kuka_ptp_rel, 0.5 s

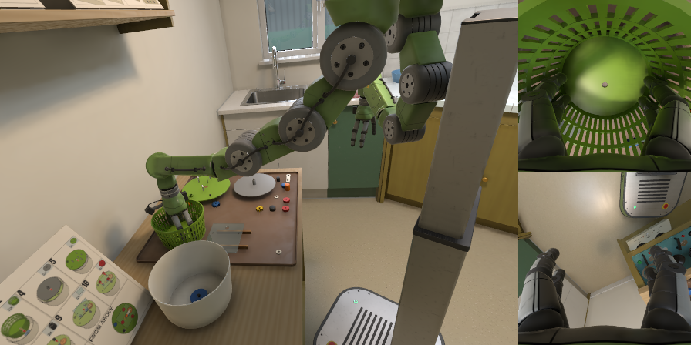R joints 48 -43 57 102 113 156 -25, 251 -384 137, 0 0 -100, 0 100 0, 126, tips 18 -74 147, 18 74 147, -18 74 147, -18 -74 147. L joints 18 35 14 36 148 103 -67, 603 368 32, 0 0 -100, 96 -29 0, 112, tips 18 64 147, 18 -63 148, -18 -63 148, -18 64 147. Torso joints 830. Base. Camera -131 739 647, 59 -65 -49, -78 -62 -12

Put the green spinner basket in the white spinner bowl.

R: PTP_REL {A1 0.13, A2 -0.10, A3 -0.02, A4 0.14, A5 0.07, A6 -0.05, A7 -0.08}
L: PTP_REL {A1 1.75, A2 -10.81, A3 16.28, A4 7.99, A5 -10.22, A6 19.49, A7 -11.99}
L: GRIP(126.1)
L: SET_thumb({thumb_x 0.0, thumb_y 1.1, thumb_z 0.0})
L: SET_index({index_x 0.0, index_y -2.7, index_z -1.3})
L: SET_middle({middle_x 0.0, middle_y -3.5, middle_z -1.9})
L: SET_ring({ring_x 0.0, ring_y 3.7, ring_z -1.3})
